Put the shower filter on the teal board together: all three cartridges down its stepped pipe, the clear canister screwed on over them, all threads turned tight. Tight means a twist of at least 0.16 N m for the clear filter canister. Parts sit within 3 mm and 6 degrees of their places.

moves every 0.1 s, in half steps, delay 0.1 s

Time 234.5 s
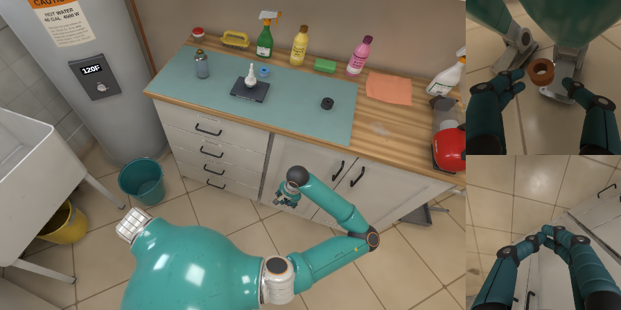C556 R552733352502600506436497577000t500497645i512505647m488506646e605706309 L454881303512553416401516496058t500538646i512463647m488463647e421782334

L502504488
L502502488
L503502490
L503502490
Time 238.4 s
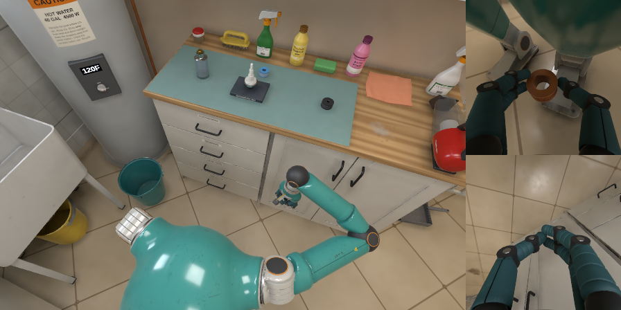C556 R552733352502600506436497577000t500497645i512505647m488506646e605706309 L455882296512553416401516496044t500531646i512471647m488470647e421783330

Lt500499500m500503500
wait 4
Lt500498499m500503499
hold
hold
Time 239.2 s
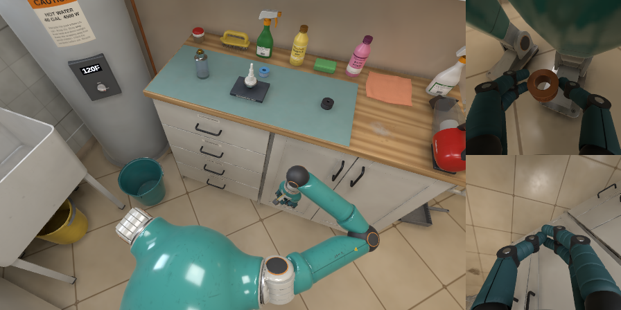C556 R552733352502600506436497577000t500497645i512505647m488506646e605706309 L455882296512553416401516496043t500531645i512471646m488471647e421783330

hold
Lt500498500
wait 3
Li500502500m500502500
Lt500495499i500503500m500503500
Lt500482495i500513497m500513497
Lt500471489i500521494m500523493
Lt500470488i500520493m500526491
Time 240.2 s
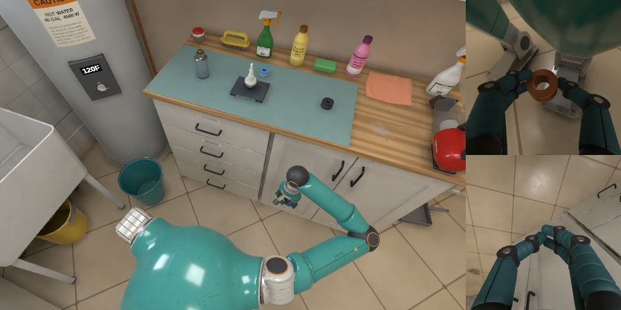C556 R552733352502600506436497577000t500497645i512505647m488506646e605706309 L455882296512553416401516496036t500527645i512477645m488470647e421783330

Lt500473489m500527491
Lt500477492i500515495m500525493
Lt500479493i500514496m500522494
Lt500481494i500513496
Lt500482494i500512496m500521494
Lt500483495i500511497m500520495
Lt500484495i500510497m500519495
Li500509497
Lt500484496
Lt500485496m500518495
